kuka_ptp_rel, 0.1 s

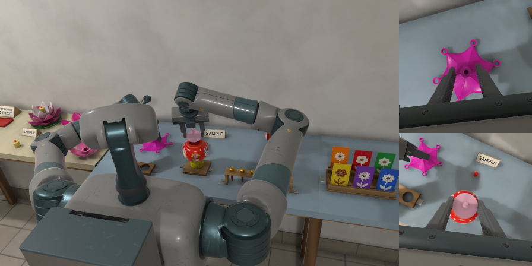R joints 90 14 -75 106 -113 97 73, 629 49 173, 44 12 -89, 26 -97 0, 56. L joints 74 44 -70 93 -117 78 38, 763 289 37, 44 -6 -90, -14 -99 0, 48. Torso joints 574. Base. Camera -435 -322 928, 79 26 -56, 26 -96 -8

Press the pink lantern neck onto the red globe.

R: GRIP(45.9)
